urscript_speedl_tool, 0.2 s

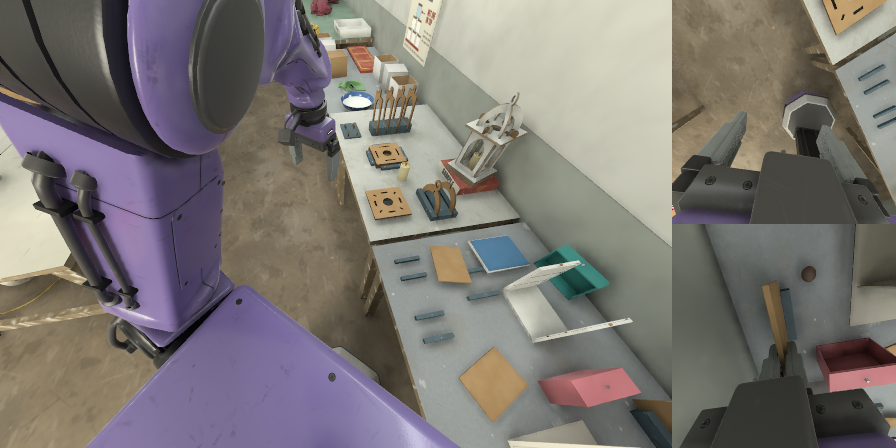R 721 548 -83, 0 100 0, -98 0 -18, 10. L -52 361 430, 0 100 0, 83 0 -55, 94. Base. Camera 688, 0 81 58, 100 0 0

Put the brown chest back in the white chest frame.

speedl(in_tool([0.000, -0.001, -0.009, 0.00, 0.00, 0.00]), a=5) # right
rq_move(255) # right
speedl(in_tool([0.000, 0.000, 0.000, 0.00, 0.00, 0.00]), a=5) # left
rq_move(0) # left
set_base([0.000, 0.000, 0.00])
